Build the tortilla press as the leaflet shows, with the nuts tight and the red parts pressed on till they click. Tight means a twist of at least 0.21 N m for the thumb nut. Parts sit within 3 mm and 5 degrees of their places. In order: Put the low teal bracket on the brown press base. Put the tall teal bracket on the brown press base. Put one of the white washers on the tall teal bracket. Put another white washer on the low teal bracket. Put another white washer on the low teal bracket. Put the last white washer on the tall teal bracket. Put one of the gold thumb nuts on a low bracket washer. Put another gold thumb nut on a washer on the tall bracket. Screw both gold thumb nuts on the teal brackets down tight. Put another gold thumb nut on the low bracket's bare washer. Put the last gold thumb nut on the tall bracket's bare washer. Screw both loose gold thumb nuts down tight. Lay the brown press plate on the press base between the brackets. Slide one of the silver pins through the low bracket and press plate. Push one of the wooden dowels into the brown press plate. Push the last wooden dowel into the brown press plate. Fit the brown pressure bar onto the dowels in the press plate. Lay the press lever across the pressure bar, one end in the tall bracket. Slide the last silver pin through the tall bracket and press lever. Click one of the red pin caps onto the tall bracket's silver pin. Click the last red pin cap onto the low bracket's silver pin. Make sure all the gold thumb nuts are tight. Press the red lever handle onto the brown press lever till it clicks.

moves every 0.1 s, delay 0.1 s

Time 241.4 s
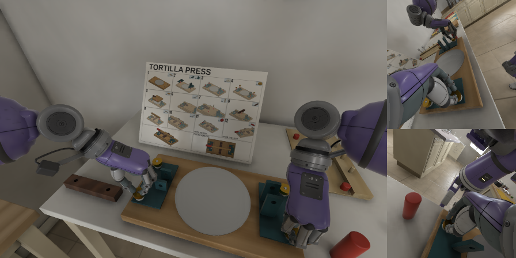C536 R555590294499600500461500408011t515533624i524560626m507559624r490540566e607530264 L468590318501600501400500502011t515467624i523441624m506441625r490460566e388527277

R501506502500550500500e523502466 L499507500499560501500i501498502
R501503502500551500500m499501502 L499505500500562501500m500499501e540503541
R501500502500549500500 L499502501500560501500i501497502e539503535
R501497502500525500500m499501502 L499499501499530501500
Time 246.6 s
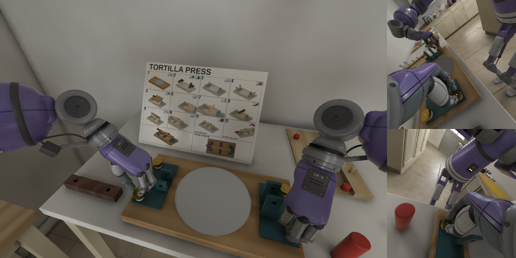C536 R555588294499600500450500414012t515533624i524560625m507560626r490540566e609530262 L468589318499600500402499517012t515467624i523440625m507439626r490460566e389526279

R500504500500466500500e483499518 L500504499500458499500
R500505500500484500500 L501504499500480499500
R500505500500511499500 L501504500500513499500
R500506501500529500500 L500507501500534500500
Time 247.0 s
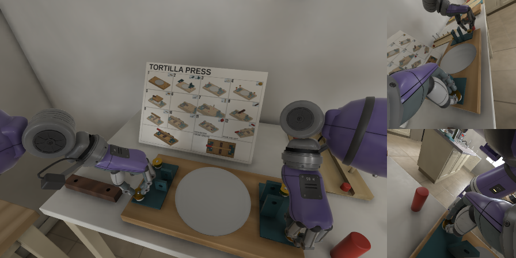C536 R555589294500600500493500400011t515533624i524560626m507560625r490540566e603530269 L468590317500600500407500463012t515467624i523441625m507440625r490460566e384528270

R500506502500538500500 L500507500499545501500
R501506501500544500500e521502475 L499507499499553501500i501499501e524494537
R501506502500547500500m499501501e523500469 L499507499499558501500m500500501e529494542
R501505502500550499500m499501502e524501465 L498507499499561501500i501499501e536496543
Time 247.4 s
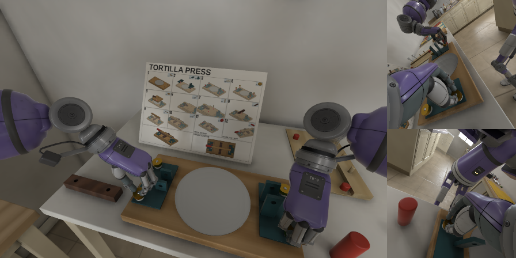C536 R555590294500600500438500422011t515534624i524560626m507560624r490540566e612531258 L468590318501600501406500535011t515466624i523440625m506441624r490460566e394526286

R501503502500550499500t501500500e523500462 L498505499499560501500i501500501m500498502e540498540
R500500503500550500500 L498503500499560501500m500496502e542497537
R500498503500525500500m500500502 L499502500499544501500
R501496502500485500500i500499499 L500502500500521501500m500495502
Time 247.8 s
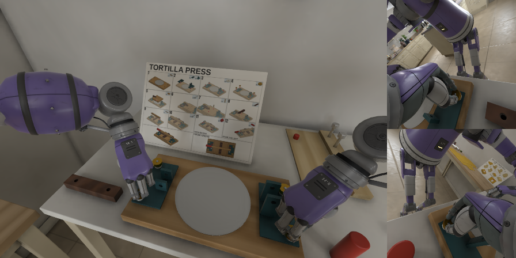C536 R555590294500600500403500474012t515534624i524561626m506560625r490540566e619530246 L468590318501600500458500591010t515466624i524439626m506443624r490460566e406525298

R500496501500460500500 Li500501499
R498497500500453500500m500499499e479499537 Lm500494503
R499499501500453500500 Li500502499m500493503
R500500501500452500500e475497534
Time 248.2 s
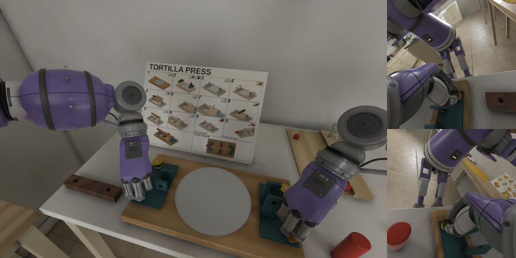C536 R555588294500600500423500436011t515534624i524560625m506560626r490540566e614530255 L468590317500600500475500597010t515466624i524439626m506443624r490460566e410525300

R500502500499451500500 Lt500500501m501492504
R500504500500453499500
R499506500500477499500 L500502500
R499507500500516500500e505502495 Lm501491504
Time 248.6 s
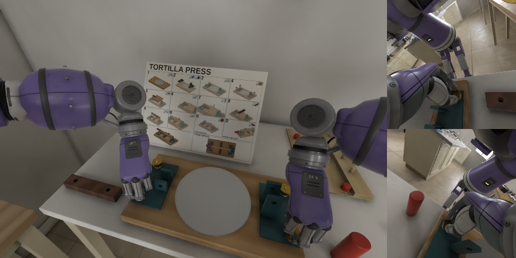C536 R556589294500600500486500401011t515534624i524560625m506560625r490540566e604530267 L468590317500600501475500597010t515466625i524440626m506442624r490460566e410524300

R501507500500541500500e519502479 Lt500500499
R500506501500549500500i500501501e524504471 Li499502499
R500506502500550500500m500500501e525504467 Lm501490503
R500506502500551500500i500503502e524502465 Li499501499
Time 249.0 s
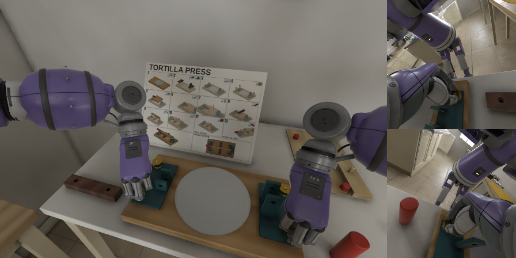C536 R555590294500600500446500416010t515534624i524558624m506560624r490540566e609531262 L468590318500600501475499597010t515466624i524440625m506442625r490460566e410525300

R500504503501551500500i500504502e522500463 Li499501500
R500501504501550500500i500505502e520498461 Lm500490504
R500498504500525500500i501506502m500499501
R500496501500487500500
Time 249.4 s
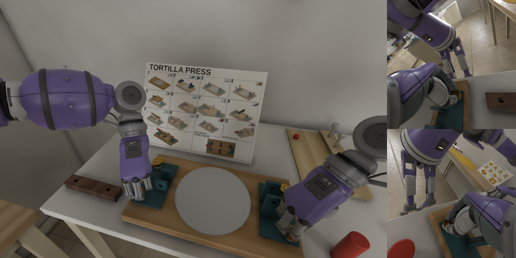C536 R555590294500600500404500473010t515534624i523558625m506560625r490540566e619531246 L468590318500600501475500597011t515466624i524440625m506440625r490460566e410525300

R499496501500461500500i500502500
R499498501500452500500i500498499e479499537
R500499501500451500500 Lm501491504
R500499500500452500500m500500499 Li500502499
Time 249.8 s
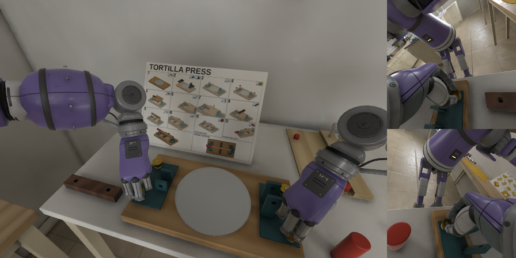C536 R555588294500600500423500436012t515534624i524562626m507560626r490540566e614531255 L468590317500600500475500597011t515466624i523439626m506440625r490460566e410525300

R499502500500453500500e476498529
R500505501500453499500e476494527
R500506501500477499500e487490514 Li500503499
R500507500500515500500e505495495 Lm500492504
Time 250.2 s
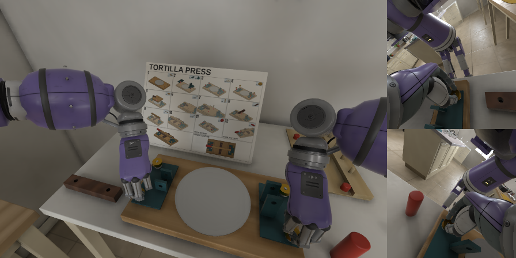C536 R555589294500600500485500401011t515534624i524560626m507560625r490540566e604530268 L468590318500600500475500597011t515466624i524439625m507440625r490460566e410524300

R501506500500541500500e519504479
R500506501500549500500m499500501
R500506502500551500500m499499502
R500505502500552500500
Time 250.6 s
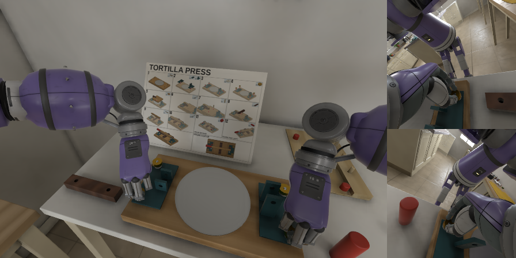C536 R555590294500600500439500421011t515534624i524560626m506560624r490540566e612530258 L468590318500600501475500597011t515466624i524441625m506440625r490460566e410525300

R501504502500551500500e523500462 Li499502500
R501503503501550500500e521496460 Lm501491504
R501502505501538500500m499499502
R501502503500518500500
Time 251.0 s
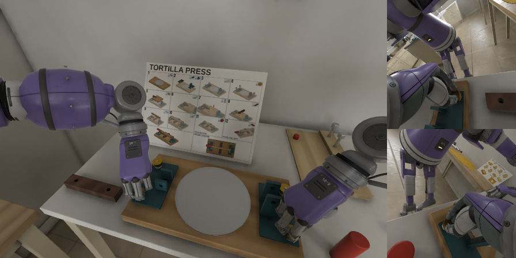C536 R555590294500600500403500474011t515534624i524560626m506560625r490540566e619529246 L468590318500600501475500597010t515466624i524441625m506440625r490460566e410525300

hold
R501503502500502500500 Li500501500
hold
R502500502500489500500m500502501
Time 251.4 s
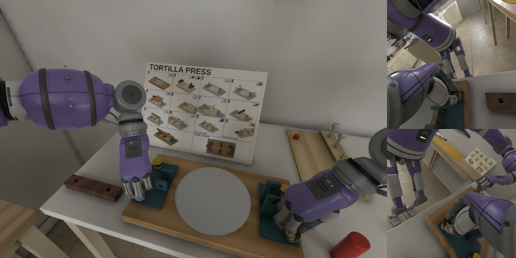C536 R555590294500600500401500488011t515533624i524560626m506559626r490540566e621529242 L468590318500600500475500597011t515466624i524441626m506440626r490460566e410525300

R502497502500469500500
R500496501499456500500e482499536 Li499501499m501492503
R499497501499453500500m501500499e477497540
R500499501500452499500
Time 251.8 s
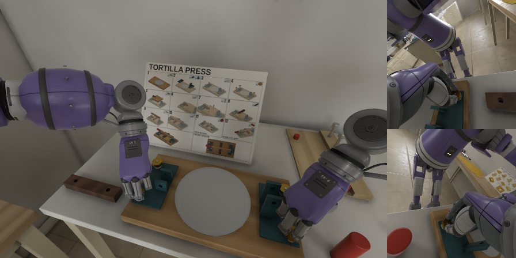C536 R555588294500600500418500443012t515533624i524560626m506560626r490540566e616530251 L468589318500600500475500597011t515466624i524440626m507440626r490460566e409524300

R500500500500452499500
R499501500500451500500e476498529 Li500499500
R499504501500451500500 Lm500493503
R500506501500477500500 Li501499501
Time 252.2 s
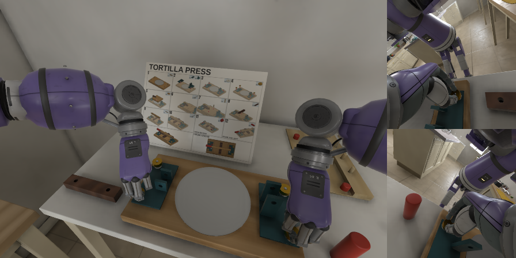C536 R555589294499600500477500403012t515533624i524560626m507560625r490540566e606529265 L468590318500600500475500597011t515466624i523441625m507439626r490460566e410525300

R500508500500517500500
R501507500500541499500e518503481
R500506501500548500500m499500501e522501474
R500506503500551500500e525502467 Lm500493503
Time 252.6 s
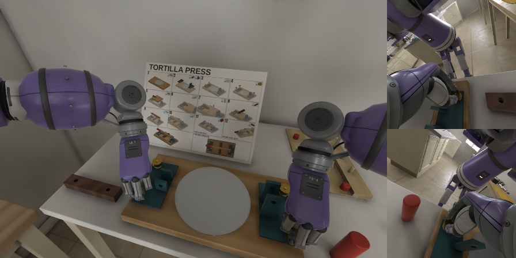C536 R555590294500600500454500411012t515533624i524560626m507560624r490540566e607530265 L468589318500600501475500597010t515466624i524442625m506440626r490460566e409524300

R500506503500552500500e524502465 Li500498500
R501504502500551499500m499500502e523502462
R501501503501551499500e521499460 Li500498500
R501498505501525500500m499498502 Lm500493503
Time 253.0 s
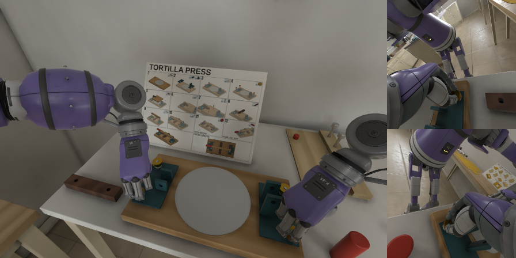C536 R555590294501600500406500466012t515534624i524560626m506561625r490540566e617530250 L468590318500600501475500597011t515466624i524441625m506440625r490460566e410525300

R500496502500485501500
R500496502500461500500i499498499e484499531
R499498501500453500500m501500499e478498538
R499499501500452500500 Li500501500m501495502
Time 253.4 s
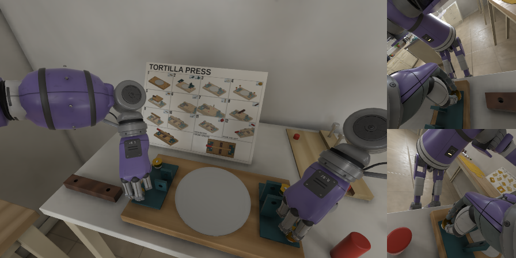C536 R556588294500600500418500443011t515534624i524560625m506560626r490540566e616530251 L468590317500600500475500597012t515466624i524440625m506439626r490460566e410525300

R500500500500451500500
R500501501500452500500e476498529
R499504501499453499500
R499506501500476499500
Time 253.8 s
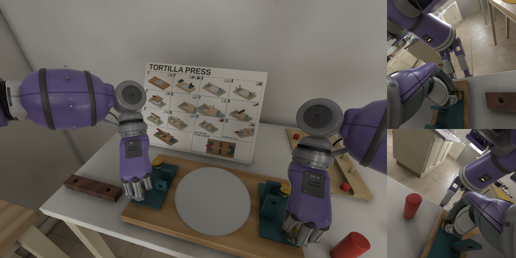C536 R555589295499600500477500403011t515534624i523559625m507560625r490540566e606530265 L468590318500600500475500597011t515466624i524440625m507439625r490460566e410525300

R500508500500517500500e507503493
R501507500500541500500e519503480 Lm500496502
R500507501500548500500i501502501e523504473
R500507502500551500500i501504502m499499501e526504466
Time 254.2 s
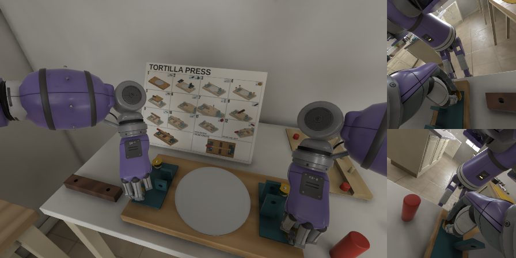C536 R555590294500600500454499411010t515534624i523557624m507561624r490540566e607530265 L468590318500600500475500597011t515466624i524440625m506440625r490460566e409525300

R500506502501551499500e524503465 Lm500495503
R500504502501550499500i501506502e522501463
R500501503501551500500e522498458
R500499504500526501500i501507502
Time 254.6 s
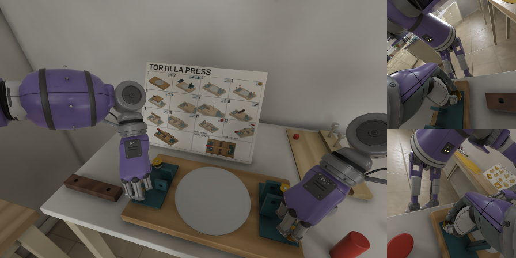C536 R556590294501600500406501465011t515533624i524558625m506560625r490540566e617530250 L468590318500600501475500597011t515466624i524440625m506440625r490460566e410525300

R499496502500486501500m500499501
R499496501500460500500
R499498501500452500500i499498499m501500500e478498538
R499500501500452500500i499497499
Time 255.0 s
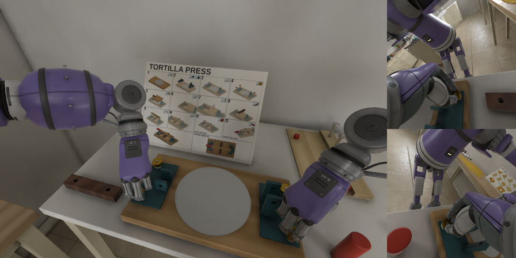C536 R555588294500600500418500443013t515533624i524563627m506559626r490540566e616530251 L468589317500600500475500597011t515466624i524440625m506440625r490460566e409524300

R500500501500452500500m500501499
R500502500499452499500e476498529
R500504500500453499500i500499500 Lm501496502
R500506501500476499500
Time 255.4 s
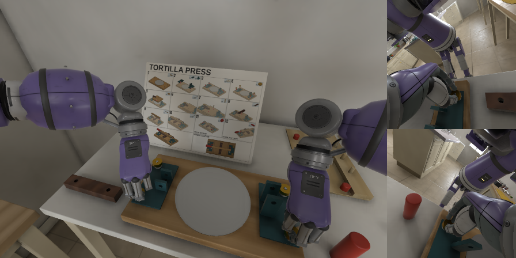C536 R555589295500600500477500403012t515534624i523560626m506560625r490540566e606530265 L468590318500600500475500597011t515466624i524440625m506440626r490460566e410525300

R499508501500516500500e506503494
R500507500500542500500e519503480
R500506501500549500500e524504472
R500506502500550500500m500499502e525504467
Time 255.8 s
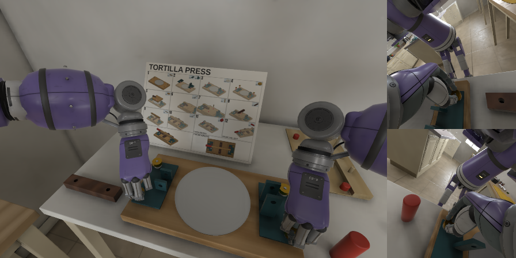C536 R555590294500600500453500412011t515533624i523559625m506560624r490540566e607530265 L468590318500600500475500597011t515466624i524440625m507440625r490460566e409524300

R500506503501550500500i500501500e525502463
R500505503501551499500e523500462 Lm500496503
R501503503500551499500i500501500e521499460
R501502505500538500500m499499502
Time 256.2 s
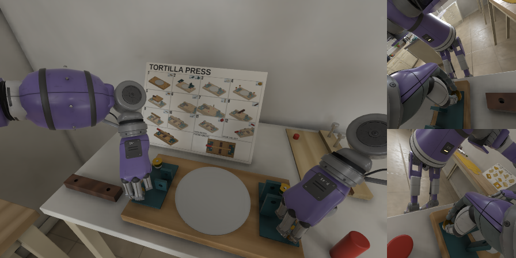C536 R555589294501600500403501474012t515533624i524560625m507561625r490540566e619530246 L468589318501600501475500597010t515466624i524440625m506441625r490460566e410525300

R501503504500518501500
Lm500495502
Ri500499500
Rm499502502 Lt500501501i500499500m500494502
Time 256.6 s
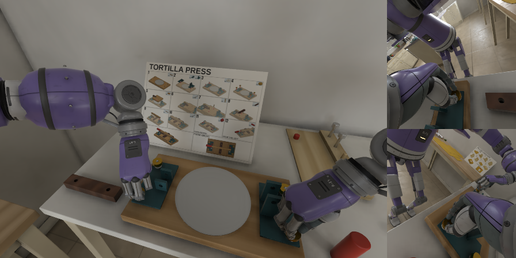C536 R555589294500600500401500489011t515533624i524561626m506559625r490540566e621530242 L468589317501600500475500597011t515466624i524440625m506440626r490460566e410524300

R501501502500488499500t500494500i500505500m499508502 L500501501499496501500t500507501i500493500m500488502
R501498502500469499500t500489500i500513499m499516501 L500498501499489501500t500512500i500488500m500481501
R500497501499457500500t500488500i500514499m500519501e482499536 L500497501500484500500t500512500i500489500m500479500
R499497500499452500500i500509499m500515499 L500497500500483499500i500493500m500493499
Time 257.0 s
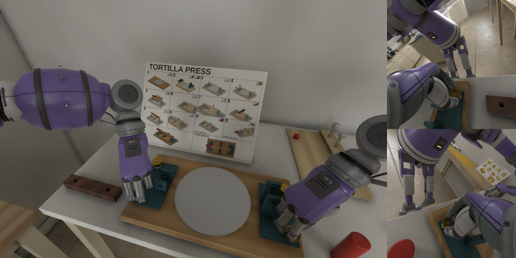C536 R555589294500600500409500460028t515526624i524569625m505569626r490540566e618530247 L468589317499600500464500593030t515474625i524432625m506426627r490460566e408525299

R499498500500451500500i500502500m501502499e476498537 L500498499500483500500m500503499
R500500500500452500500i500498500m501497499 L500500500500483500500t500501500m500507499
R500500500500451499500m501495500e475497530 L500503500500487500500
R500500500500452499500 L500507500m500502500
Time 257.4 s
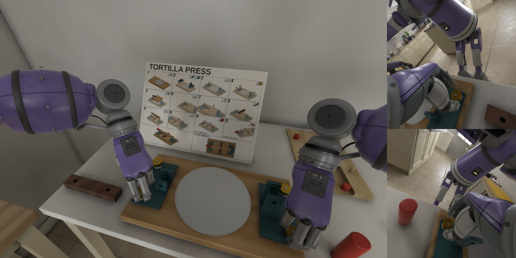C536 R556588294499600500459500409039t515521624i524573625m506575625r490540566e609530262 L468589317500600500442500581038t515479625i524427625m506426625r490460566e403525295

R500503501500465499500 L500509500
R500508501499484500500 L500510500
R500510500 L500507500
R500509500
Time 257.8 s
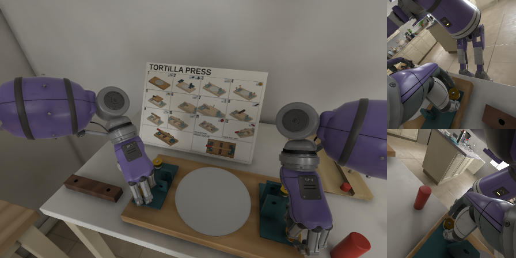C536 R556591295500600500501500400037t515520624i524573625m507573626r490540566e602531269 L468593317500600500440500580037t515479624i524427625m506427625r490460566e403526294

R500506500e500499500
hold
hold
hold
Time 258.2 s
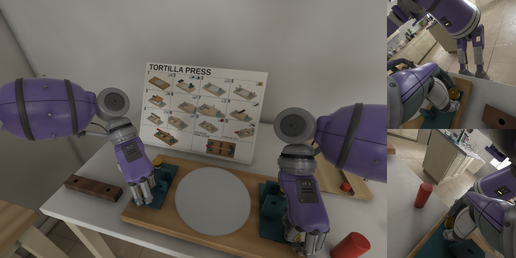C536 R556593295500600500500500400037t515520624i524573625m507573626r490540566e601531270 L468593318500600500440500580037t515479624i524427625m506427625r490460566e403527294

R498500499t500503500i500498501m500496500 L501500499t500497500i500503500m500504500
R497501498t500505500i500496501m500494500 L502500499t500495500i500505500m500505500
R498501498500501500500i500496500m500494500 Lt500495500m500505500
Rt500504500i500494500m500494500 Lt500495500i500505500m500505500
Rt500504500i500494500m500494500 Lt500495500i500505500m500505500
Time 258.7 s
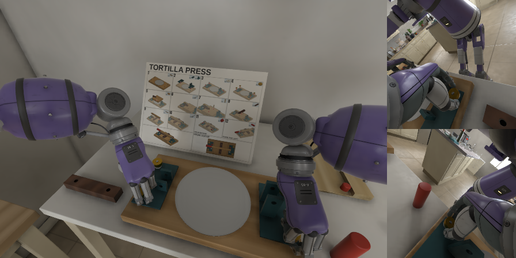C536 R555593294500600500500500400029t515524624i524570626m507568626r490540566e601532270 L468593317500600500440500580029t515475624i524432625m506432625r490460566e403527294

Rt500504500i500495500m500494500 L500500499t500501500i500505500m500505500
Rt500499500i500494500m500499499 L500500499500501500500t500501500i500505500m500505500
Rt500506499i499496499m499496498 Li500499500m500506500
R500500500500501500500t501516495i498492497m499492496r500500497 Lt501492498i499502499m500502499
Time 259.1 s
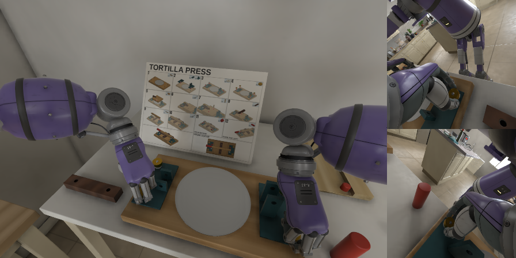C536 R555593294500600500499500400024t515525625i524565626m507564626r490540566e602532270 L468593317500600500441500580024t515476625i524436626m506437626r490460566e403527295

R500500501500502500500t502526492i498489496m499487495 L500500501500501500500t501481495i499507498m500505497r500500498
R500500500500507500500t502519494i499491497m500491496r500500497 L500500501500507500500t502478494i499510497m500507496r500500497
R500500500500512500500t502517495r500500497 L500500500500512500500t502481495e508498507
R500500500500515500500t503518494m500490496 L500500499500515500500t501481495m500509496r500500497
